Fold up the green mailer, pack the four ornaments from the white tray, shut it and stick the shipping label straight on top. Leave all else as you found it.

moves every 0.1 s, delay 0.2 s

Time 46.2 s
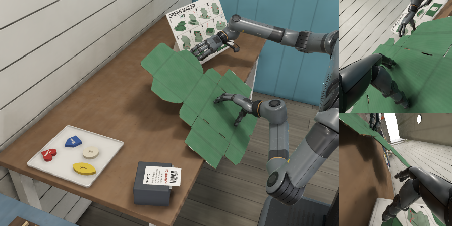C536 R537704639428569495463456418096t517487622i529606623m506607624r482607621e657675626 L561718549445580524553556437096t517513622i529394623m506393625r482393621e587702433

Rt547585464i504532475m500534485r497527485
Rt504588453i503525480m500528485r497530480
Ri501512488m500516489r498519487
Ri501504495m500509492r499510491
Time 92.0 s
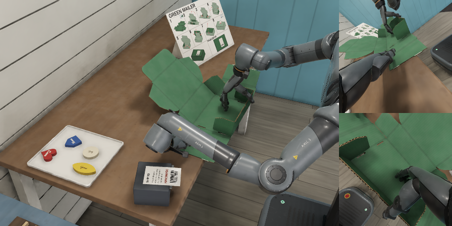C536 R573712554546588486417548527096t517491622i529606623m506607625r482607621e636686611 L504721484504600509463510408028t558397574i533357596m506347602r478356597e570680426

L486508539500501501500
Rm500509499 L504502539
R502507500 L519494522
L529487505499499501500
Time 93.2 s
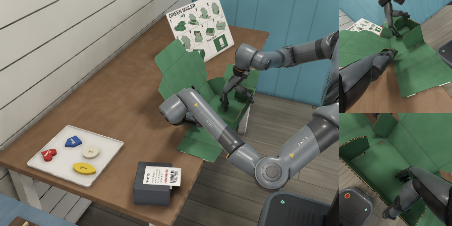C536 R573712554546588485417548527096t517491622i529606623m506607625r482607621e636686611 L517710504500600500470500405028t558397574i533358597m506348602r478356597e571681425

L522493521484493503500m500499498
L516499522486493503500i500500501
L511508523489492501500r500499499
L506512520494493500500
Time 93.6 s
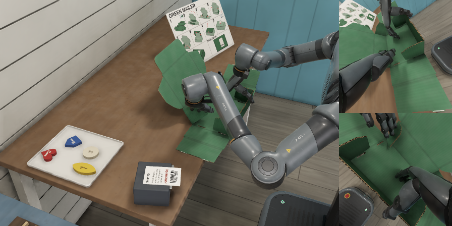C536 R573712554546588486417548527096t517491622i529606623m506607625r482607621e636686611 L528705511495597477481476405028t558397574i533357596m506348602r478356597e568678428

L502508511498496500500
L500503504i500499499m500500501
hold
hold
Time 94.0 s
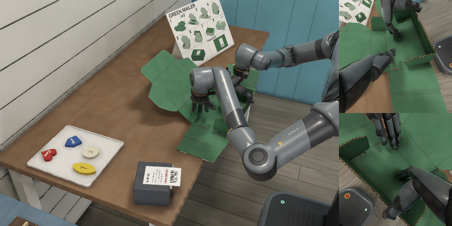C536 R573712554546588485417548527096t517491622i529606623m506607625r482607621e636686611 L532708518497594466491466406028t558397574i533357597m506347601r478355596e565679435

Li500499499
Lr500500499
L498501500r500500499
Lr500501499
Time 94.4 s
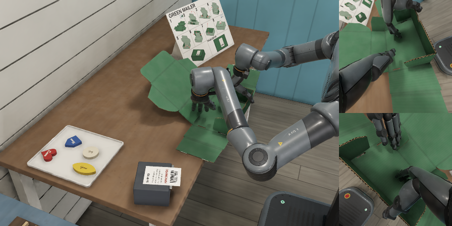C536 R573712554546588485417548527096t517491622i529606623m506607625r482607621e636686611 L532708518497594466491466406029t558397574i533356595m506347602r478355596e565679435

Lm500499499
L499501500
Lm500499498
Lm500499498
hold
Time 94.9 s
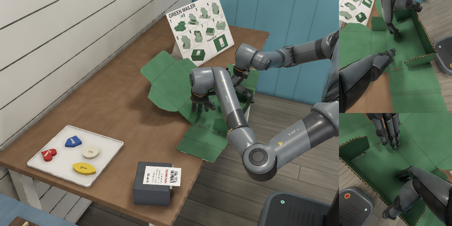C536 R573712554546588485417548527096t517491622i529606623m506607625r482607621e636686611 L532708518497594466491466406029t558397574i534356595m506346601r478358600e565679435

L498496498500501500500m500501501
L496484492501504500500
L493473486504506499500
L486469481509507498500m500501501
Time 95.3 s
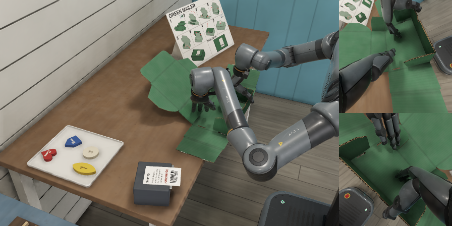C536 R573712554546588485417548527096t517491622i529606623m506607625r482607621e636686611 L532707517496594466490466406030t558397574i534356595m506346600r478358600e565678434

Rm500509498 L481473479513507496500
L481481482514506494500
L485489489513504491500
L490496498511501487500m500499500
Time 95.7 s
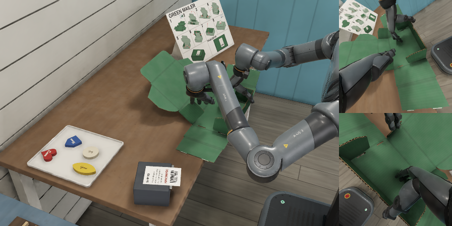C536 R573712554546588485417548527096t517491622i529606623m506607625r482607621e636686611 L527695510496598479480479404029t558397574i534356595m506348602r478358600e565675429

Rm500509499 L495501506508498485500
L499504510507497484500
L501505511506497484500m500500499
L501507511505497484500m500499498
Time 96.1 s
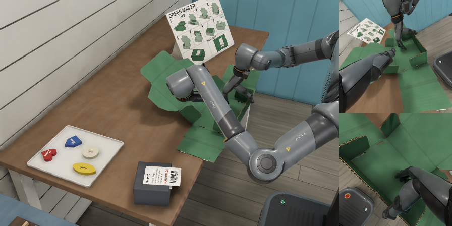C536 R573712554546587485417548527096t517491622i529606623m506607624r482607621e636686611 L523692509513599496475500403029t558397574i534356595m506346601r478358600e566676429

L501507511506497484500
L501507511506497483500m500498498
L501507512506497483500m500499498
L501507512506496484500m500498498
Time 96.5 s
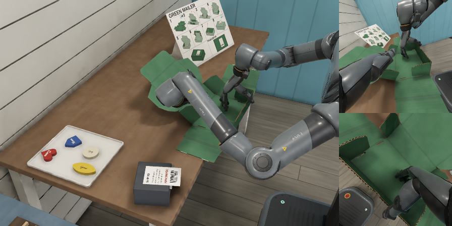C536 R573712554546587485417548527096t517491622i529606623m506607624r482607621e636686611 L525694514537593506481514403028t558397574i534356595m506348603r478358600e565680435

L502507511505496484500m500499498
L502508511505497484500m500500499
Rm500509499 L502508512506497484500m500501500
Rm500509500 L503508513506497484500
